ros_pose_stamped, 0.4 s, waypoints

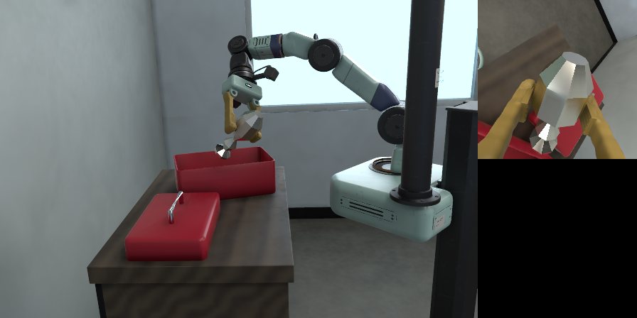R 264 279 186, -51 46 -72, 17 88 44, 52. Camera -432 884 391, 73 -62 -28, -66 -75 -5
pose: {position: {x: 0.2635, y: 0.2793, z: 0.1864}, orientation: {x: -0.019, y: -0.928, z: -0.244, w: 0.281}}
gripper: {position: 0.0521}

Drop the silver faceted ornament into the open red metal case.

pose: {position: {x: 0.3564, y: 0.2123, z: 0.1403}, orientation: {x: 0.114, y: -0.968, z: -0.210, w: 0.075}}
gripper: {position: 0.0424}
